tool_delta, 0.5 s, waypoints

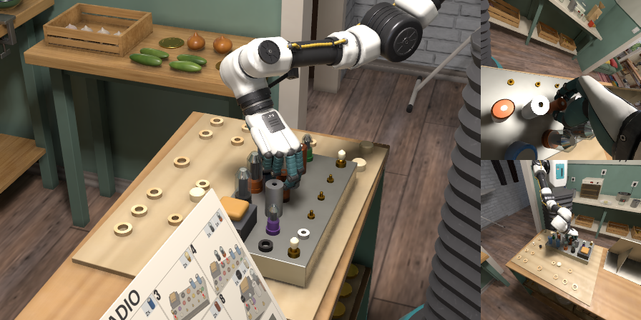R 79 773 1155, 1 100 -3, 57 -3 -82, 18, tips 15 29 124, 26 63 126, 5 61 125, -11 43 56, -22 41 51. Base. Camera 882, 0 53 85, 100 0 0

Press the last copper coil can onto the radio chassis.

R500500496500501500485t505528490i496484494m500489496r500500500l500500500 B500500500
